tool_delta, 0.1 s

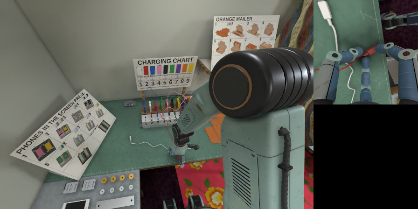R 119 679 255, 2 100 -5, -62 -3 -79, 25, tips 0 -15 146, 26 15 144, -13 8 147. Base. Camera 695, 0 71 71, 100 0 0

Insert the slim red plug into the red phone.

R501501501500500500493t500504500i499499502m505497500 B500500500
